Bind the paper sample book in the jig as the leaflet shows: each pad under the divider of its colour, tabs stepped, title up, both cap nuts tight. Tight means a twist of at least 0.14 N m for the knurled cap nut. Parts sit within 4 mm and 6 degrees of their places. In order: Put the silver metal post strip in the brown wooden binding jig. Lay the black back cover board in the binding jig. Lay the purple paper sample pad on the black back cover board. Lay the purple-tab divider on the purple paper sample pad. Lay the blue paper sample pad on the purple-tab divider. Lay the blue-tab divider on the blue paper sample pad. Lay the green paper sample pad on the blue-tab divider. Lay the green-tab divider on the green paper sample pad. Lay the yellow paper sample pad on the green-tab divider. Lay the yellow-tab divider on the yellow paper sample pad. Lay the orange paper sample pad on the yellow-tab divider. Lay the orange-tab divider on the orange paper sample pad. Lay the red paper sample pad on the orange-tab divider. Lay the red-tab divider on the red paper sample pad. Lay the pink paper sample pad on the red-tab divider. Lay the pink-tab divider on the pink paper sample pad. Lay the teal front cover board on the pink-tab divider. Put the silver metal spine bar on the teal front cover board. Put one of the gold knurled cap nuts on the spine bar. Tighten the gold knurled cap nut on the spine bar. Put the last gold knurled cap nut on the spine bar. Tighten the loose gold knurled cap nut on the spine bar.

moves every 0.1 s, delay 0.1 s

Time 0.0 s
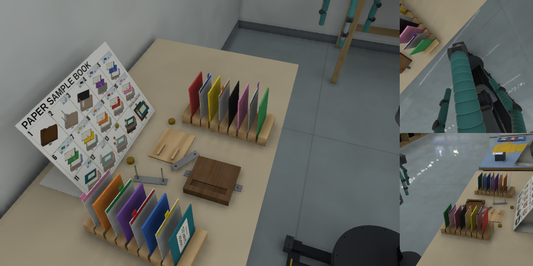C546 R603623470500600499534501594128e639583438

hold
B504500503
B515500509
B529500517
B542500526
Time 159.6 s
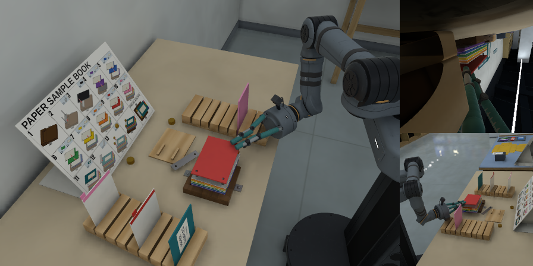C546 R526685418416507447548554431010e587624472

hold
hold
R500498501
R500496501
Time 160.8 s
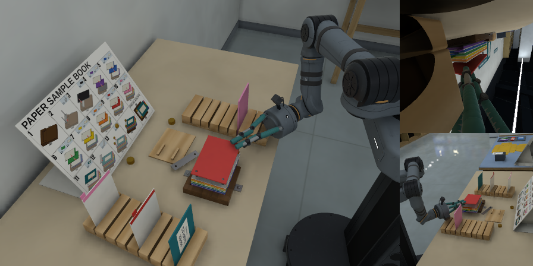C546 R527685418415507447548554431010e587622472

R501500502
R500500502
R499500501
R499501500501500500500
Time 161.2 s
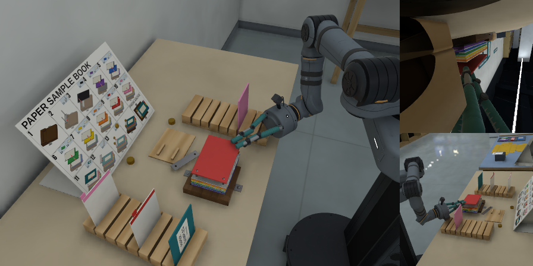C546 R527685418416507447548554431010e587622473

R499503499503500499500
R500505499505500498500
R501503499506500498500
R501500499505500498510
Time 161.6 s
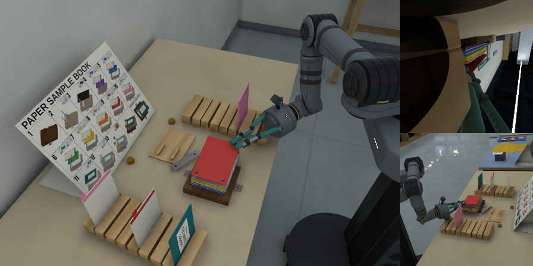C546 R526686418416511447549556434010e587621472

R500499499503500498506
hold
hold
hold
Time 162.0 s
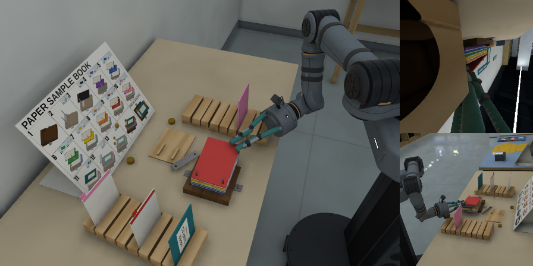C546 R526686417416515448550558436016e586618471

hold
R505500505
R510500511
R515499515
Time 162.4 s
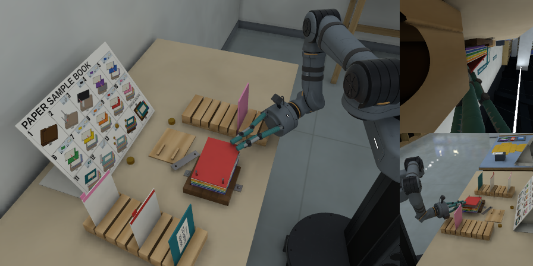C546 R528686419416515448550558436016e587618471

R518497515500500500507
R517487512502498501500
R513476506504496502500
R506469497509491504500
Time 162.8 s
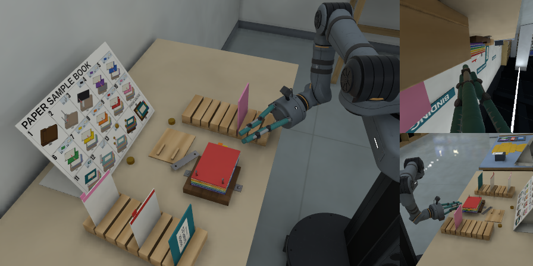C546 R535682424417515447551560438022e596615476

R497468489514486506500
R485472481517483507500
R475477475518482508500
R468481471518482508500
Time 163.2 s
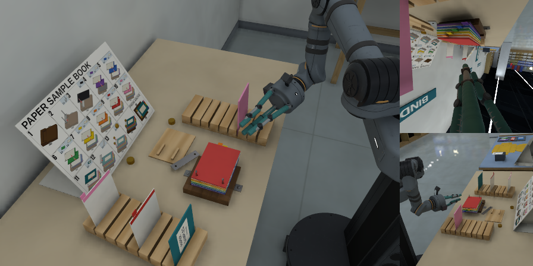C546 R532669419428523435556575464023e588596470

R465483471518483508500
R465484471517483508500
R465484471517483509500
R464484472518484509500
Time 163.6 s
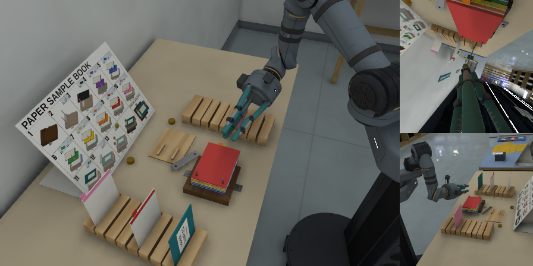C546 R517662406444535425551586501023e569581451

R464484472518484508500
R465484472518484508500
R465484472518483508500
R464484473518483508500
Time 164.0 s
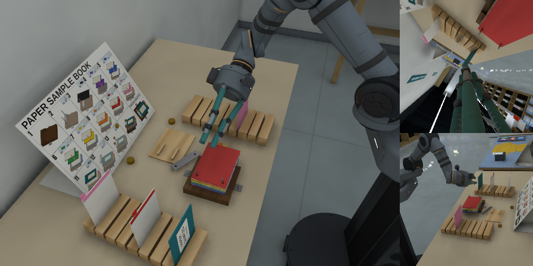C546 R502655394459550424536586537023e559571431

R464486473518484508500
R466491474518484508500
R467496474518484508500
R468501476518484508500
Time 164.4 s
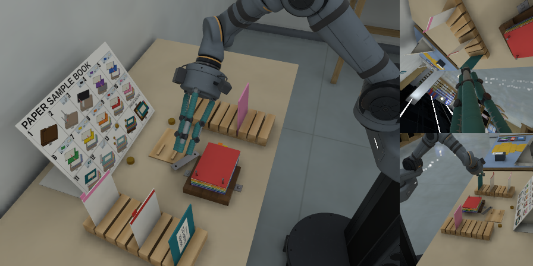C546 R487650382472566430513574565023e553567415

R470507478517485508500
R476514482513489507500
R483519486509492505500
R490521491505496503500
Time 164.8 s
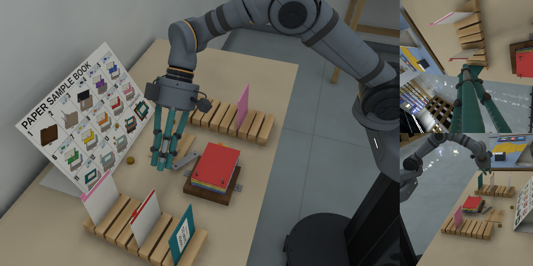C546 R476654373479578441491558581023e545571405

R496519496
R499512499
hold
hold
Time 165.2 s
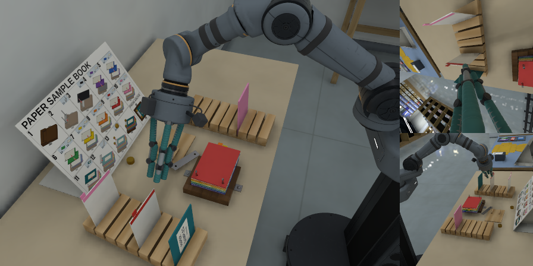C546 R474660371479579443489556582023e542576403

hold
R500507495
R499513490501500500500
R497517487
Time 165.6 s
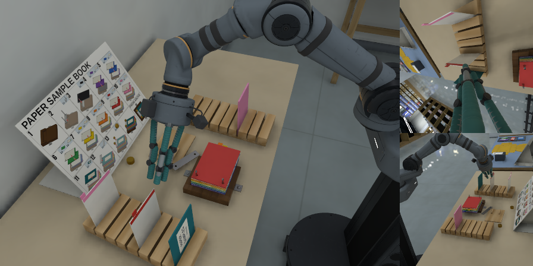C546 R474662370478579443489556582023e541576402

R496518487
R496516489
R496512492500501501477
R497507496
